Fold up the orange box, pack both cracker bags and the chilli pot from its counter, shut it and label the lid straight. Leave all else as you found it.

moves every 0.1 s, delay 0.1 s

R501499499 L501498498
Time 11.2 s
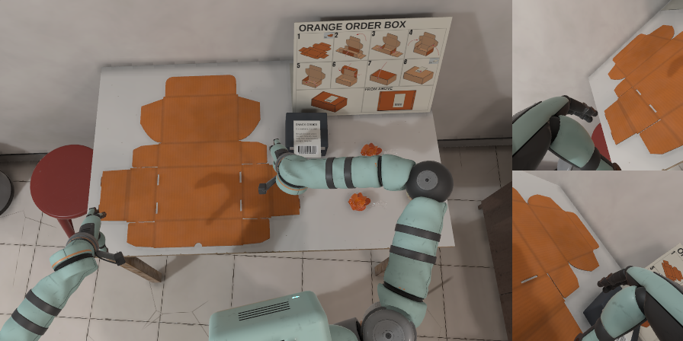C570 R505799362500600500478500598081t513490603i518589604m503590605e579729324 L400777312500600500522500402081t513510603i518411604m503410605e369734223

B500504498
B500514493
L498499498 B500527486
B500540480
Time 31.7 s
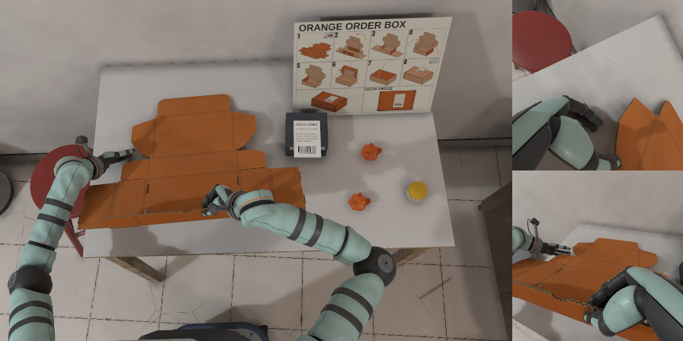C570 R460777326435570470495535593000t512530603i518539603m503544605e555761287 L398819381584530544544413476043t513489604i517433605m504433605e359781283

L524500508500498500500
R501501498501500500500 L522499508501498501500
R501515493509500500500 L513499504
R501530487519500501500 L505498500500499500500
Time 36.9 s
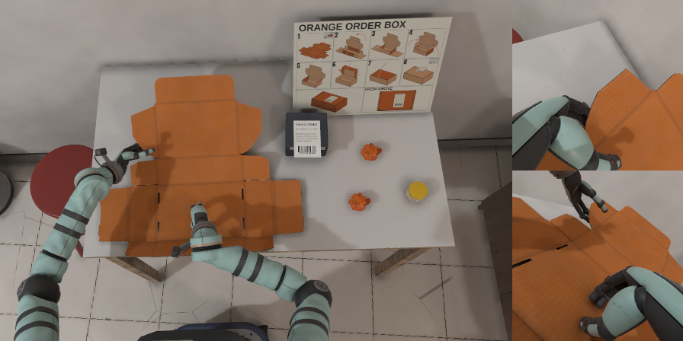C570 R447828332482598509491489599023t513522604i518558606m504558605e524800275 L414808378591514539538433437045t513489604i518430605m504432605e357789275

Rt500496501 L502477467515507506500
L502481464515506504500
Rt500495502 L503487462516505502500
L503492461516503501500
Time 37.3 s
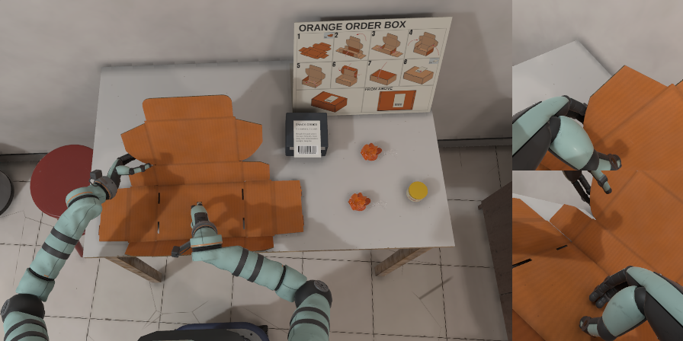C570 R447828332482598509491490599023t513522604i518558606m504558605e524800275 L414799364593514534536453420044t513489604i518434605m504431606e349794262

Rt500494502 L503497460516503501500m500503499
Rt500494501 L503503460515503501500i500501500m500504499
L502508461515503500500
L502512464515503500500i500497500m500505499
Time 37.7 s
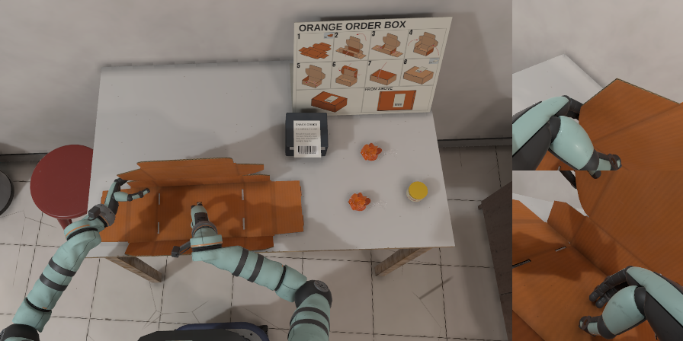C570 R447828332482598509491490599023t513522605i518558606m504558605e524800275 L415800344594507533534476409043t513489604i518436605m503430605e347801244

Rt500493501 L502514470513503501500
L502515475511502501500i500497500
L501515478509502500500m500504500
L501514482506502500500m500504500
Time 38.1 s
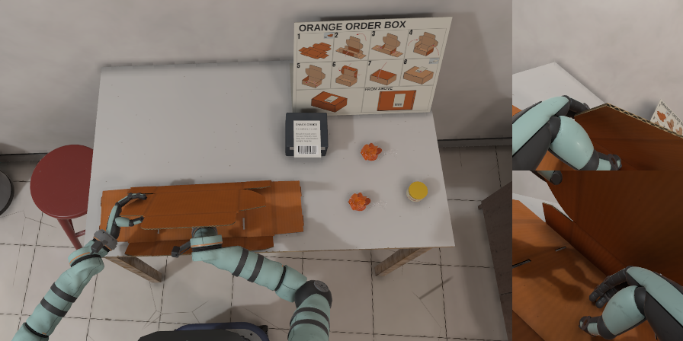C570 R447828332482598509491490599023t513522605i518558606m504558605e524800275 L416806334595503531531492405044t513489604i518433605m504432605e344802234

Rt500492501 L501509489504501500500
L500502499500500500500m499506499
L497489516492499499500m498508499
L493478531485498499500m498508498
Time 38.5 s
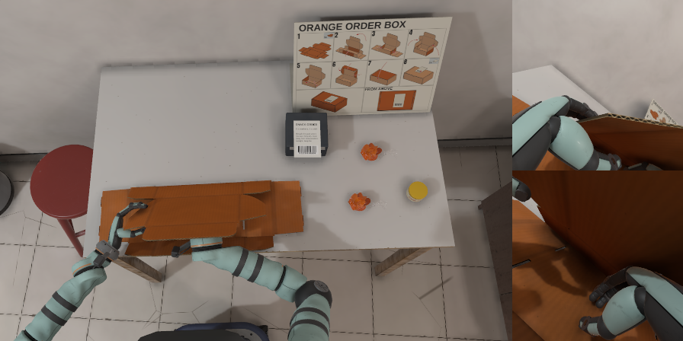C570 R447828332482598509492490599023t513522605i518558606m504558605e524800275 L415808331595501531531495405044t513489604i518433605m504431606e344801235

L489476537483498499500e496489533
Rt500492501 L485480539483497499500e491481537
L481487538483497499500m501500500e489475537
L478496536484498499500m500499500
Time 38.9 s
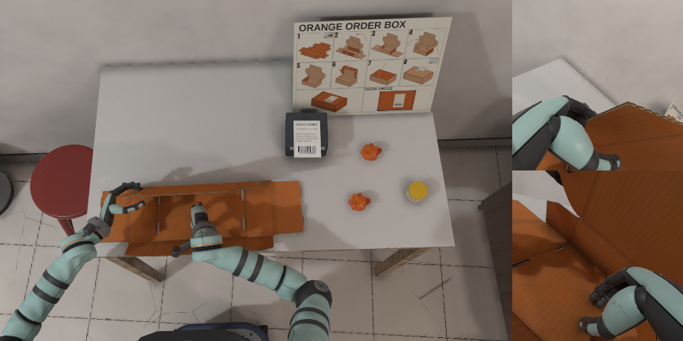C570 R447828332482598509492490599024t513521605i518558606m504558605e524800275 L410800348594507533533471410041t513489604i518433605m503437604e340793250

L475506531486500500500m500498501
L473513525489503503500t500503500i500496500m500493501e487465528
L476517516495511509500t500509500i500491500m500488501e499484519
L483518507500519512500t500514500i500486500m501484500e511502514
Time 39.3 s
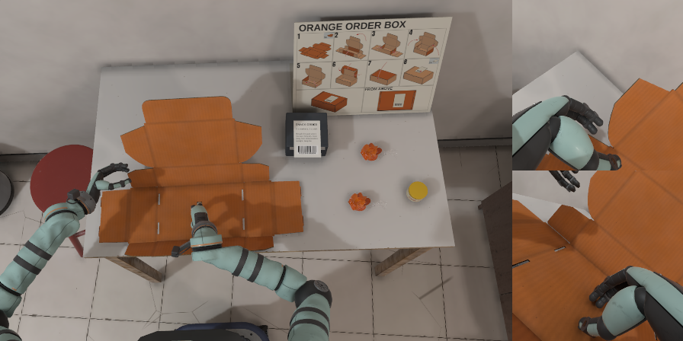C570 R447828332482598509492490599024t513521605i518558606m504558605e524800275 L399804360595516527532456416046t513490604i518431605m503433605e336781262

Rt499492501 L486518502502525514500t500517499i500483499m500482500
L487521501503529516500t500514499i500486499m500485500
L487524501504532517500
L487524501504532518500t500504499
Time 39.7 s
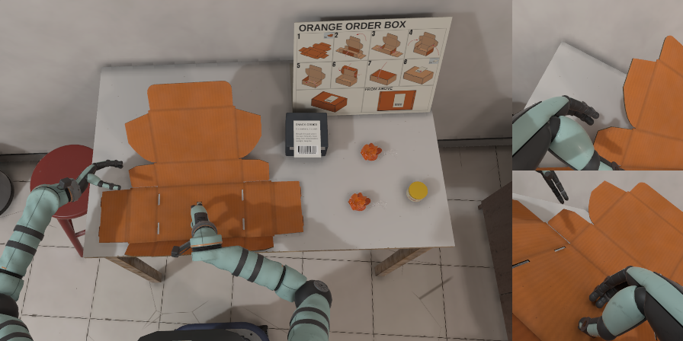C570 R447828332482598509492489599025t513521605i518558606m504558605e524800275 L391816361591539485500464407081t513509604i518411604m503411606e345781272

L492516499503523513500
L497505498
Rt499493500 L499500498500502502500
Rt499494500
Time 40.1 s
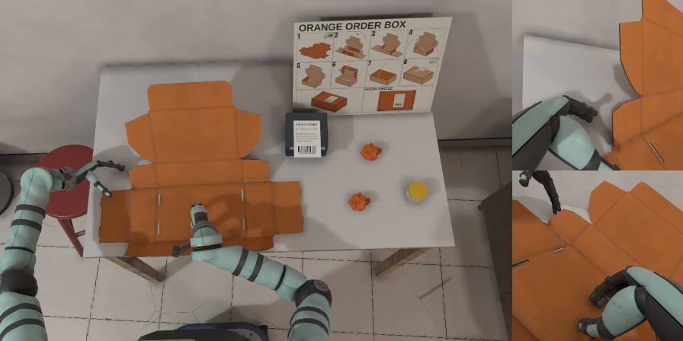C570 R447828332482598509492490599025t513520605i518558606m504558605e524800275 L388821360581549468484466407081t513510603i518411604m503410605e351778280

hold
hold
Rt499494501
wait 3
Rt499494502
hold
L505498499
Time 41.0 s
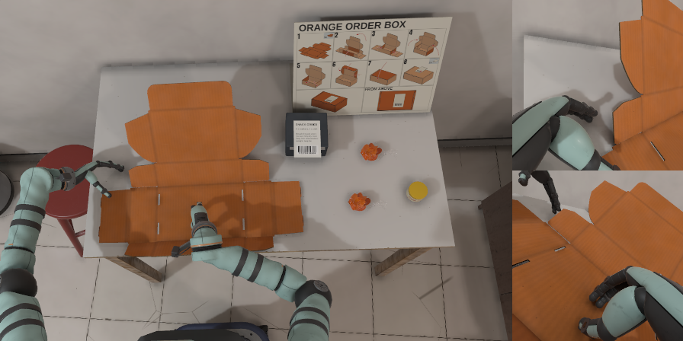C570 R447828332482598509492490599025t513521604i518558606m504558605e524800275 L388821360581550468484466407081t513510603i518411604m503410605e351778280

Rt499494501 L517498498
L526496496499500501500
L526492491500499501500
Rt499495501 L521489485503498501500
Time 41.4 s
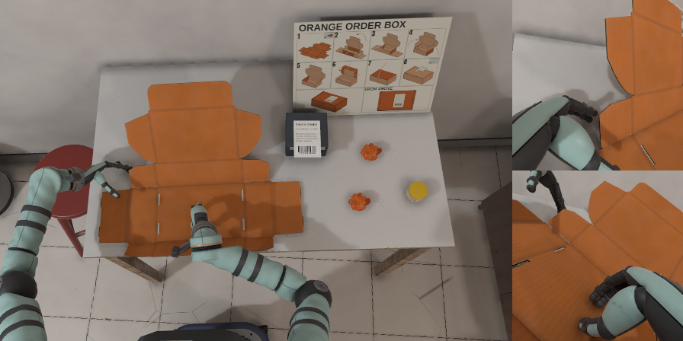C570 R447828332482598509492490599025t513520605i518558606m504558605e524800275 L397820358580551469485466407081t513510603i518411604m503410605e350779278

L515487477509497502500
L512486473514496504500
L517486474515496508500
L524487479514496512500
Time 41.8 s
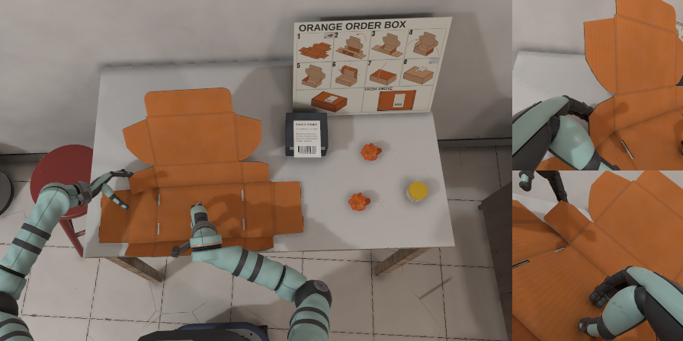C570 R447828332482598509492490599025t512521605i518558606m504558605e524800275 L403815348577561483493482402081t513510603i517410604m503410605e338781265

L531490485513496515500i501501501
L534494492512496517500
L533497500511495518500i501502501
L528499504508496516500
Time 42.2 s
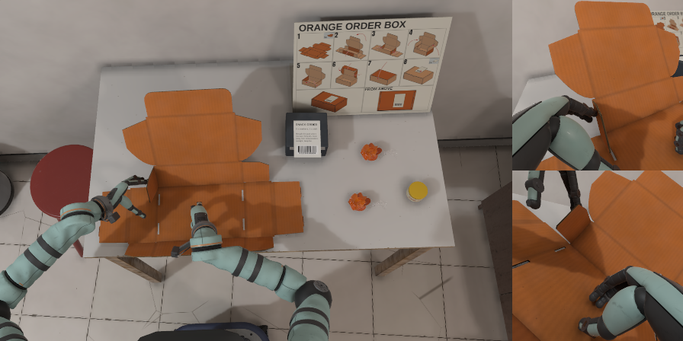C570 R447828332482598509492490599025t512521605i518558606m504558605e524800275 L416813345560580501503500400081t513510603i517412605m503410605e340781266

L518500504505498510500
Rt499496500 L504499502501500503500i501499500
L485498495497502493500
L470497492492504484500i501499500
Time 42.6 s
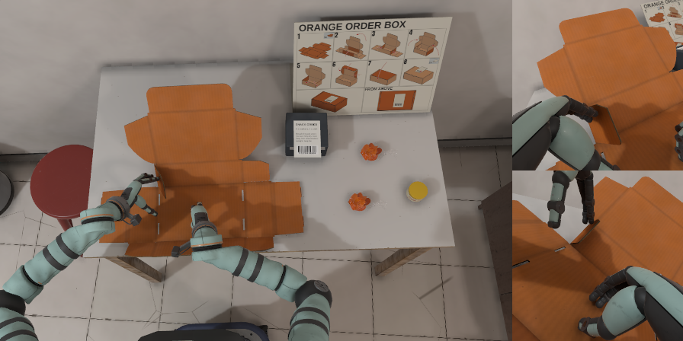C570 R447828332482598509491490599025t513520604i518558606m504558605e524800275 L418813345557582504503502400081t513510603i518412604m503410605e341782267

L463500498488506480500
R501499499t499492501i500504500m500503500 L462504502489504481500
R502483498 L467508492498496489500
R503467494502500502500 L473513478506491498500i499500500
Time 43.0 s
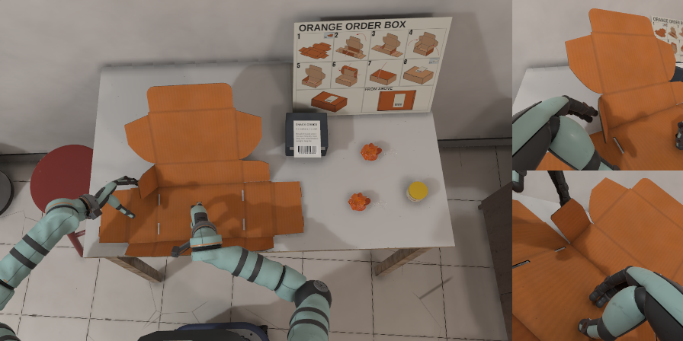C570 R447826332482598508492490599033t512515605i518560606m504560605e524800275 L402815343575566493500490400081t513510603i518411604m503410605e331776259

R505464485507498506500t501501500e512499496 L475515470509489502500
R510470478513497510500t501504500e528501486 L479512473508490502500
R515478470520496516500e543505469 L490506485
R518484465524495521500e551505455 L499502496
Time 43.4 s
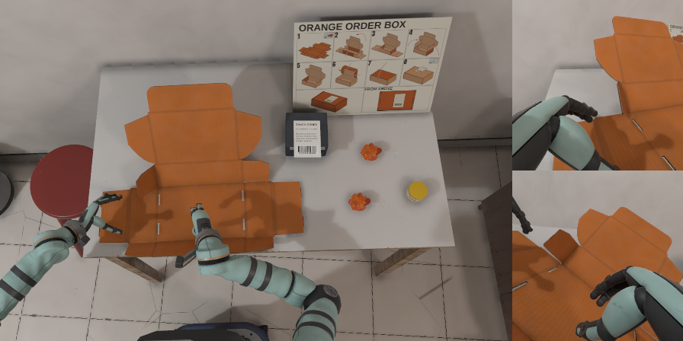C570 R450812324467591526491470595032t512516605i518561606m504561605e535801268 L393820334574567510513501401081t513511603i517411604m503410605e327779244

R518487464524494522500
R515491465522493519500
R509500467515495512500 L501499499500499500500
R505509470508497507500t500500499
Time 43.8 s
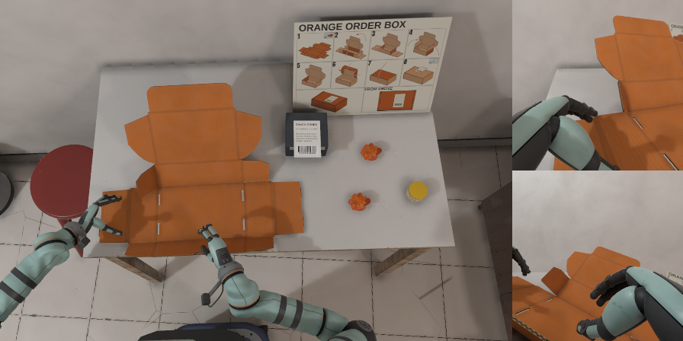C570 R455808310443568546495441581031t512517605i518561606m504561605e551803246 L393820334573567510513500401081t513511603i517411604m503410605e327779244

R503514474e506503470
R501514480e503502480 L500498499
R501508490
R501502496
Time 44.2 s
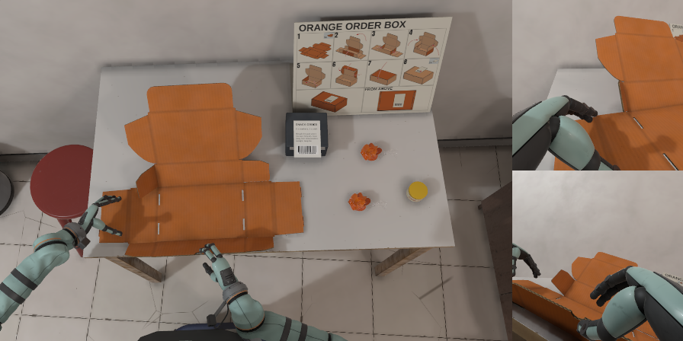C570 R456813302441565548496439579031t513517604i518561606m504561605e552804236 L393820334573567510514500401081t513510603i517411604m503410605e327779244

hold
R500499499
R500501502
R501508508
R501515513499500500500
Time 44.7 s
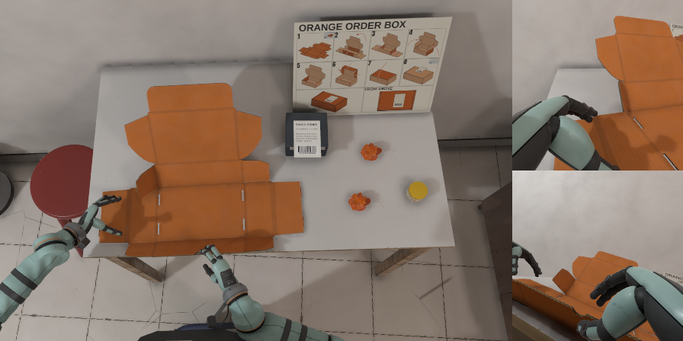C570 R456814303441565548496439579031t513517604i518561606m504561605e552804236 L393820334573567510514500401081t513511603i517411604m503410605e327779244

R501517515
R501515514499500500500t500504500i500495500m500496500
R501508507t500505500i500494500m500495500
R500501501i500494500m500495500
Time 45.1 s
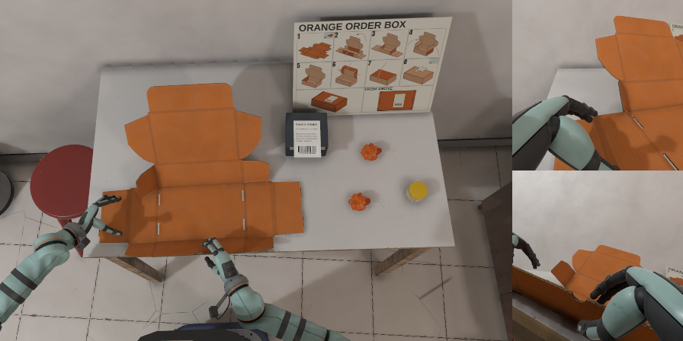C570 R456821309441566547496440580028t513519604i518559606m504559606e550805238 L393820334573567510514500401081t513511603i517411604m503410605e327780244

Rt500504501i500493500m500494500
Rt500504501i500494500m500494500
Rt500504500i500493500m500494500
Rt500506500i500493500m500494500
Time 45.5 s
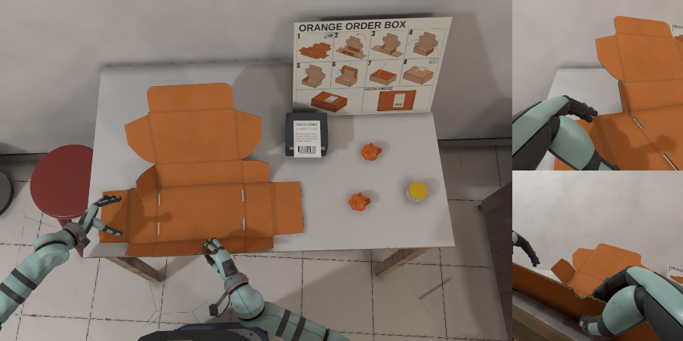C570 R456821309441566547496440580016t513524605i518552606m504552606e550805238 L393820334573567510514500401081t513511603i517411604m503410605e327779244

Rt500507499i500493499m500494499
Ri499493499m500494499
Rt500506500m500494500
hold
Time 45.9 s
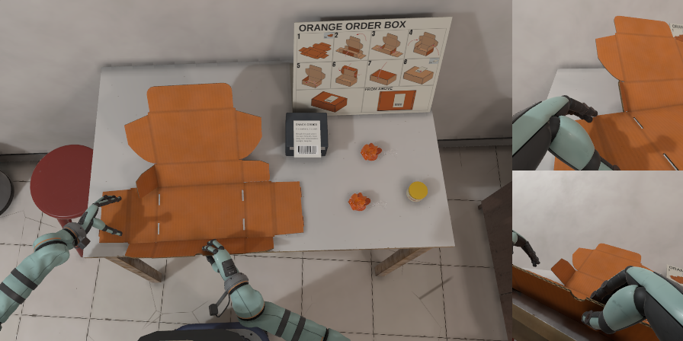C570 R456821309441566547496440580002t513530604i518544606m504546605e550805238 L393820334573567510514500401081t513511603i517411604m503410605e327779244

Rt501507498i500495498m500498499
Rt502520491i499487494m500495496
Rt504530483i498481489m501491493
R501498501496500500500t504530483i498481489m501490494e502497509 L501500493500499499500
R501496504486501500500t504530483i497479489m500489494e505492523 L502504471501495495500
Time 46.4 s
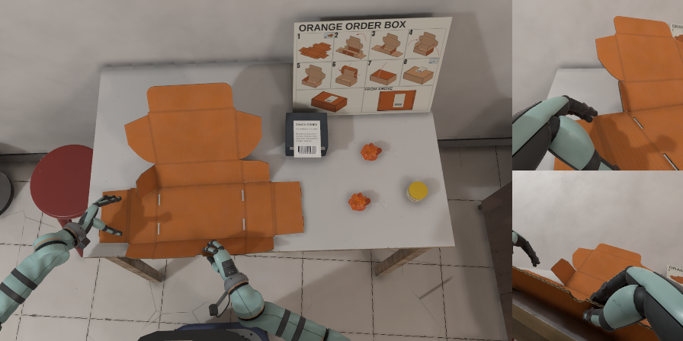C570 R456822309441566546496441580000t513533604i518542605m505544604e550805240 L393820334574567510514500401081t513510603i517411604m503410605e327780243

R500494506478501499500e505487535 L501505459502492493500
R500494506474500498500 L500502472
R500494507473499498500t505531483 L501500491500498499500
R500495509472499499500
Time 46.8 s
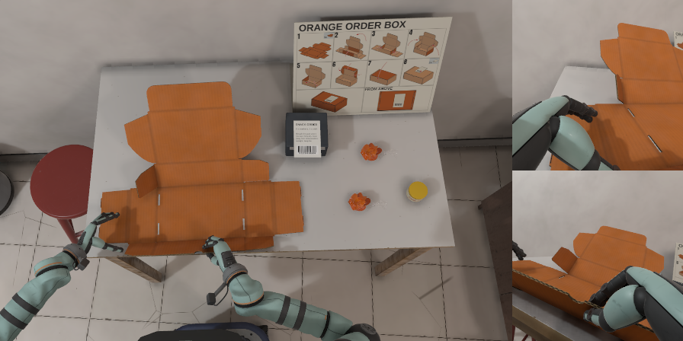C570 R456820311442578523497470595000t512532604i518541605m507544604e552798255 L394822322577562517521501402081t513511603i517411604m503410605e328786229

R500496510472500499500e498478541
R500497511472500498500 L500499499
R499498512472499498500
R499499512473499499500t506531482m497487493
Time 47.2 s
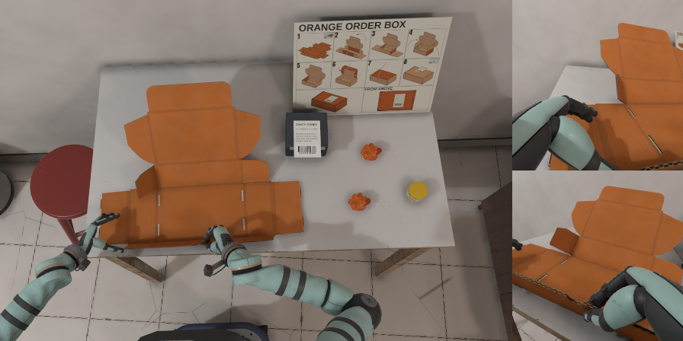C570 R456818316443582490496510599000t512532604i518541605m508544605e551789272 L394822322577562517522500402081t513510603i517411604m503410605e328786229

R500502510477500499500
R500507505486500499500
R501510500t507532482i498482490m500488494
Rt505532482i498481489
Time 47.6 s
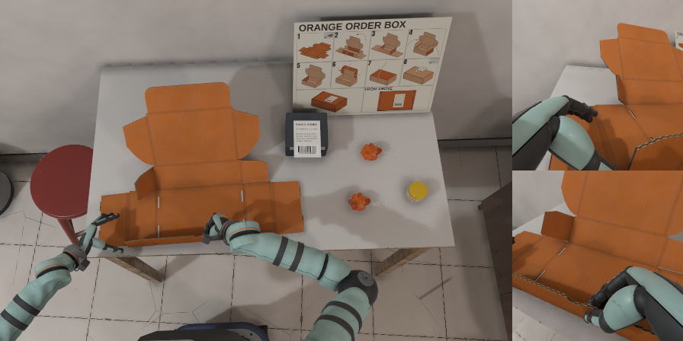C570 R456818319444577469496535594000t512531604i518539604m503544605e549783278 L394822322577562517522500402081t513511603i517411604m503410605e328786229

hold
hold
R500508498
hold
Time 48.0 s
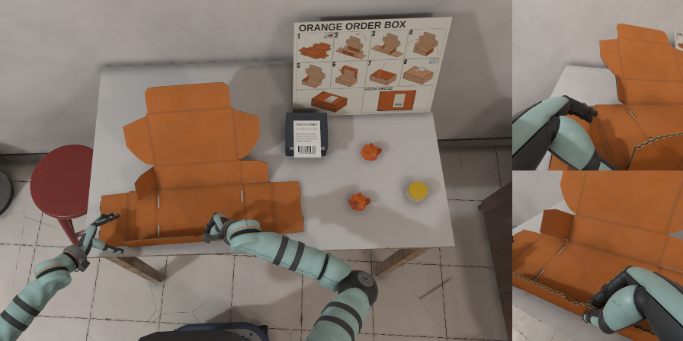C570 R456819319444577469496535594000t513530604i517539604m507543604e549784278 L394822322577562517522500402081t513510603i517411604m503410605e328786229

hold
L501498501
hold
L501499500
hold
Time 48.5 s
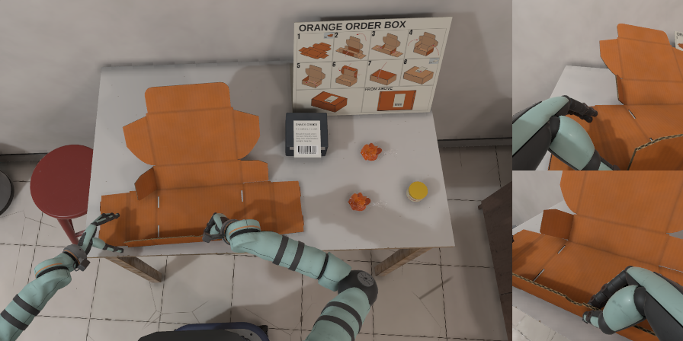C570 R456819319444577469496535594000t513530604i517539604m507542604e549784278 L394822322577562517522500402081t513511603i517411604m503410605e328786229

hold
L514497500500499500500
L525495502500498500500
L522495512500500501500
L515496523500502502500
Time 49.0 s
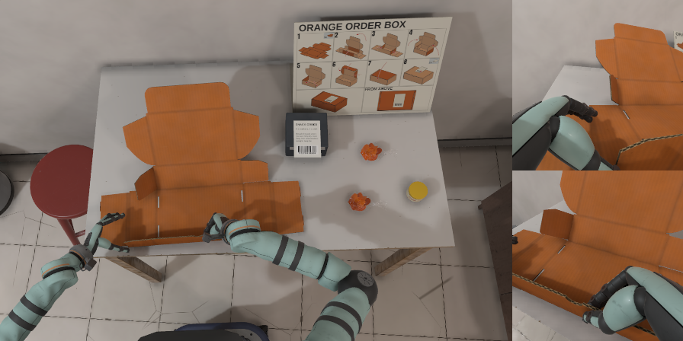C570 R456819319444577469496535594000t513530604i517539604m507543604e549784278 L400821323576562518523500403081t513511603i517411604m503410605e334793231

L513498527499504503500
L516498526499506506500
L521497523499507511500
L527497518498506515500
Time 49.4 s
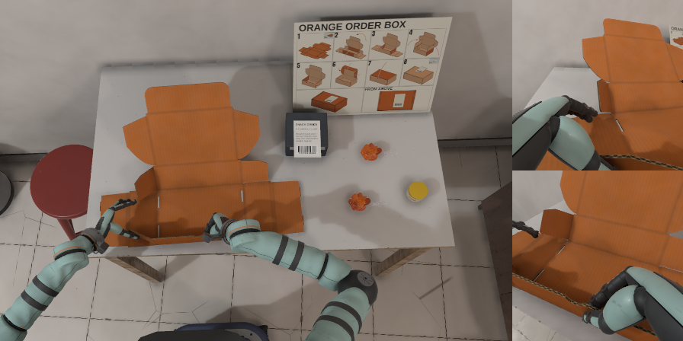C570 R456819319444577469496535594000t513530604i517539604m507542604e549784278 L407821334573568512516501401081t512512603i517411604m503410605e337792247

L531497511497506517500t502498501
L533497505497505519500
L532497499497503520500i501500500
L528498494496501519500
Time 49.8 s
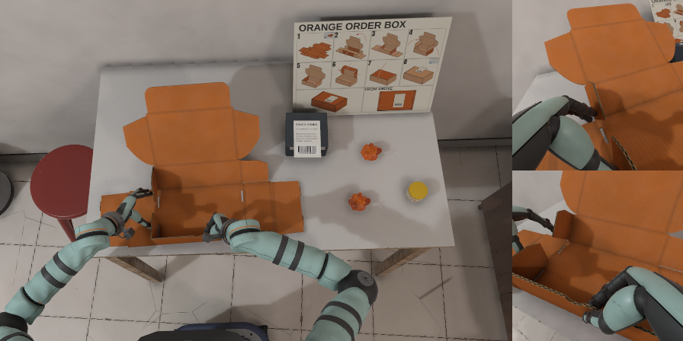C570 R456819319444577469496535594000t513530604i517539604m507542604e549784278 L419821338553585503507499400081t511511603i517411604m503410605e347792262

L519498494497500514500t503499500
hold
L489500504501500492500i501500500
L472500509503499480500
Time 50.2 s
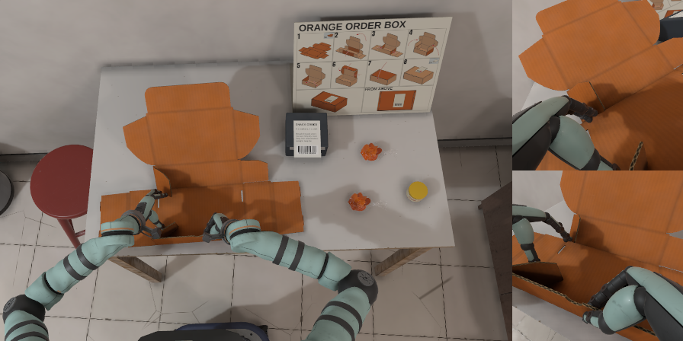C570 R456819319444577469496535594000t513530604i517539604m507542604e549784278 L425821337540592501507498400081t513509604i518411604m503410605e350792265

L462500504504497476500t501502499
L459499498504495478500t500502500
L454494499504495480500t499501500
L449488503503497482500i500499500
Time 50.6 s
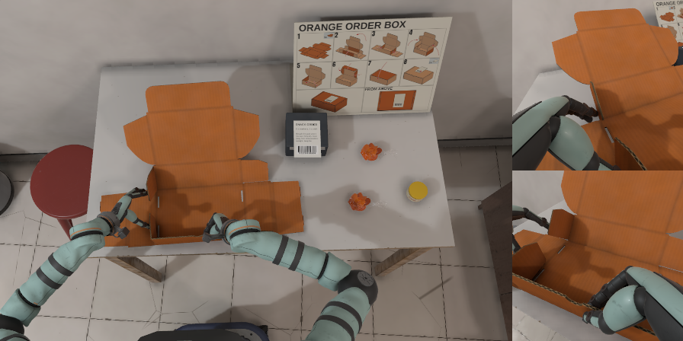C570 R456819319444577469496535594000t513530604i517539604m507542604e549784278 L409820338567573508511500401081t514511603i518412605m503410605e336789250

L447486505502499484500t499500500
L446487506502498484500e479474488
R500506498 L446492509502497485500e498505484
R500503498 L448499510502498486500
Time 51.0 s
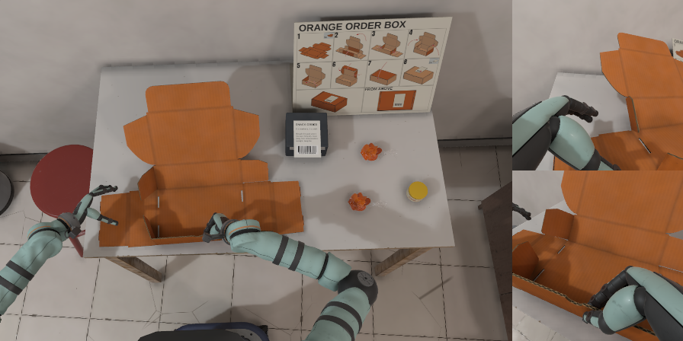C570 R456819319444577469496535594000t513530604i517539604m507542604e549783278 L385815341583555512515500401081t513511603i518411604m503410605e328780244

R500494500499499500500 L460509508503500488500
R500482502 L473518506502500491500
R500473503499499500500 L487525504501500494500
R500472503500498500500 L498528503501500496500
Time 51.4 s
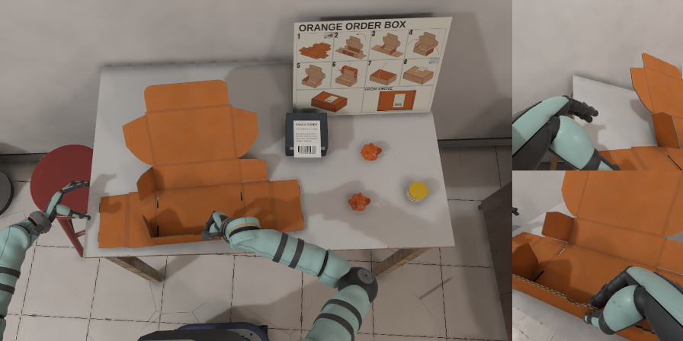C570 R456812320444577468496536593000t511531604i517539604m507542604e549779282 L369822346591539514516500401081t513511603i518411604m503410605e336792244

R500472503 L502519501
R501472503t507533483m497491495
R501482502499499500500
R500493500
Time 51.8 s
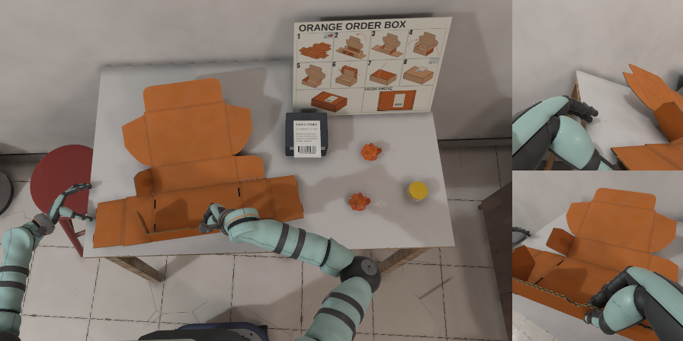C570 R456802322445577468494535594000t511531604i517539604m505543605e549773286 L369827346592537515516500401081t513511603i518411604m503410605e340795246

hold
Rm502489493
hold
hold
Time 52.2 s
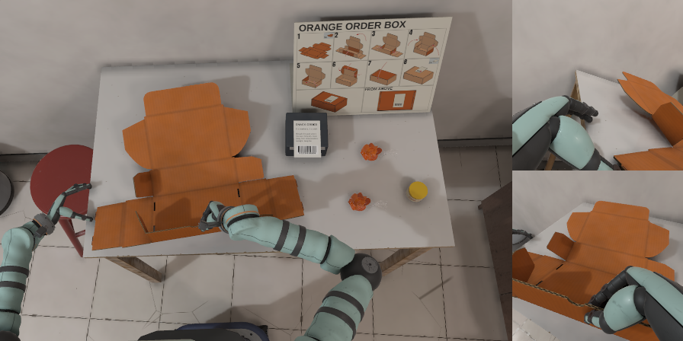C570 R455801322445577467494536593000t510531604i517539604m501544605e549773286 L369827346592538515516500401081t513511603i518411604m503410605e340795246

R501500499
hold
R501500499m503488493
hold
hold
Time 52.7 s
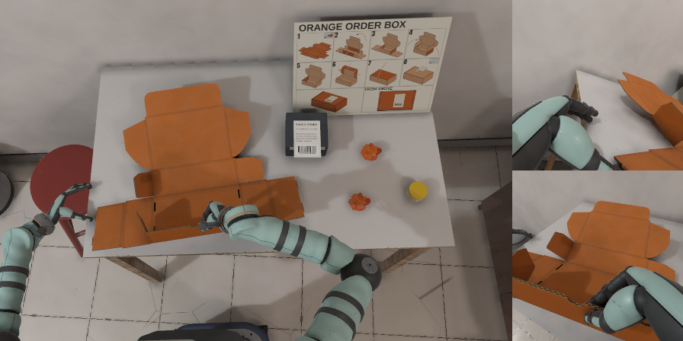C570 R456802322445577467494536593000t511531604i517539604m503543605e549773285 L369827346591538515516500401081t513511603i518411604m503410605e340795246

R501499499t506532483m500490494
L501499498
hold
L501498499
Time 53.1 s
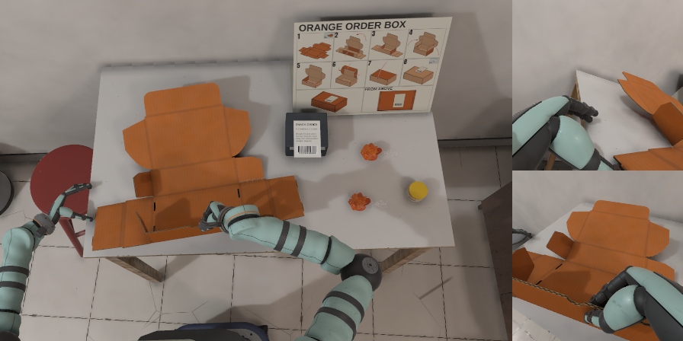C570 R456802322445577467494536593000t511531604i517539604m504543605e550773285 L369827346591538515516500401081t513511603i518411604m503410605e340795246

hold
L504498498
L515498495501498500500
L525498491502495500500
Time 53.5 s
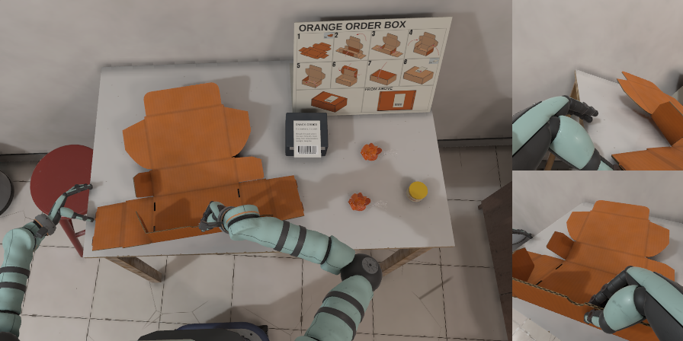C570 R456802322445577467494536593000t511531604i517539604m504543605e550773285 L372827345591538516517501401081t512511603i518411604m503410605e340795244

L530498489503494500500
R501501498502499500500 L528498491503495501500
R501511495508498501500m501489493 L516498500
R502520492513497502500 L504498507500499500500t501499500
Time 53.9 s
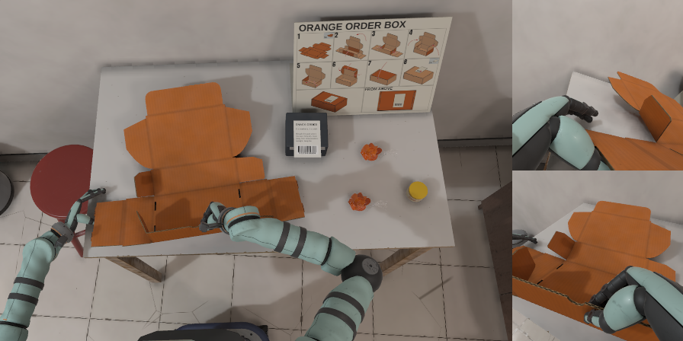C570 R456804321445578471492530595000t511531604i517539604m503543605e550775283 L382827343590538523524504403081t512511603i518411604m503410605e341798238

R503523491515496502500 L500498506
R503524491516496502500m502488493
R502524490516497502500
R502522490514497501500
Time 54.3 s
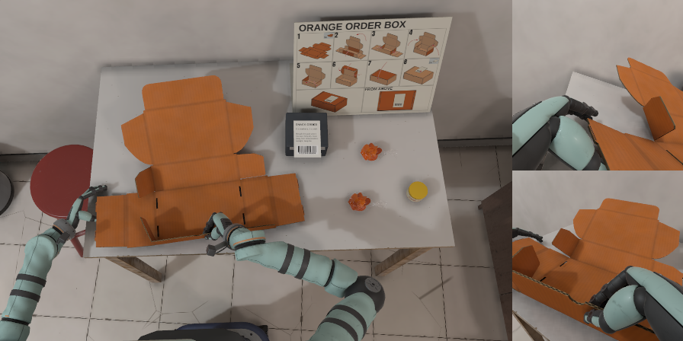C570 R457815318444582487487507599000t512531604i517539604m503543604e553787271 L382827345590538524524504403081t513510603i518411604m503410605e341798240

R502517494509498501500
R501512497504499500500
R501509499
Rm501491495
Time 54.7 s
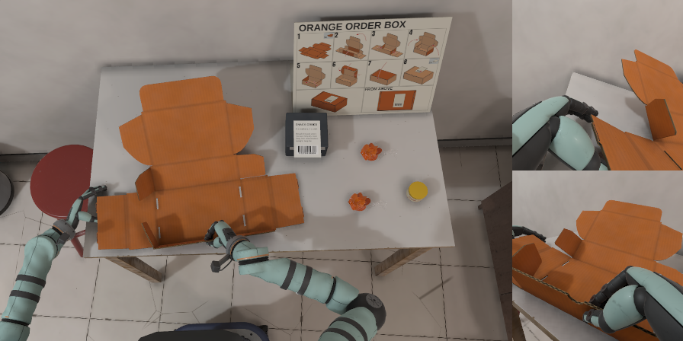C570 R457818317443582494484496599000t512530604i517539604m503543604e554791266 L382827344590538524524504403081t513510603i518411604m503410605e341798240

Lt501500499
hold
R500507501
Lt502498501
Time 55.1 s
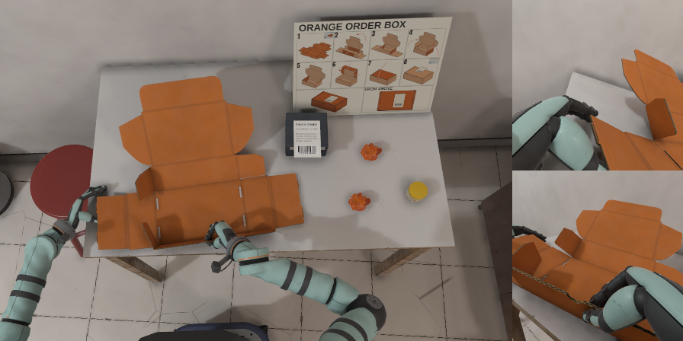C570 R457819317443582494485497599000t514531604i517539604m507542604e554791266 L382827344590538524524504403081t513510602i518411604m503410605e341798240

L500499501t501497501
L500499502t501496501
Lt500496501
hold
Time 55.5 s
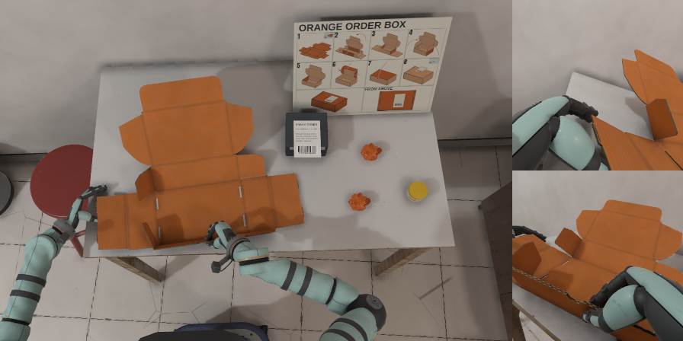C570 R457819317443582494485497599000t514531604i517539604m507542604e554791266 L382827345590538524524504403081t514506603i518411604m503410605e342798241

Lt500499500
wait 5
L509492504494502494500
L519485508488505488500
L522485513485505488500e492482527
